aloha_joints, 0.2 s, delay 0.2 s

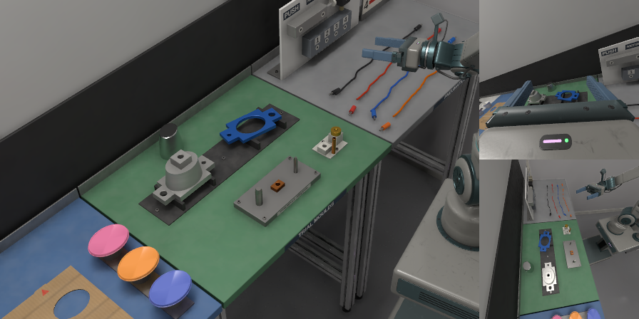R joints 54 -10 -2 146 107 69 60, 416 -169 341, 99 14 -7, 11 -94 -31, 110. Torso joints 512. Base. Camera -99 1162 1307, 42 -59 -69, -84 -53 -6
[0.936, -0.170, -0.035, 2.548, 1.862, 1.203, 1.040, 1.00, 0.512, 0.000, 0.000, 0.000]

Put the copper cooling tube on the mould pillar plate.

[0.938, -0.170, -0.038, 2.548, 1.857, 1.206, 1.041, 1.00, 0.512, 0.000, 0.000, 0.034]
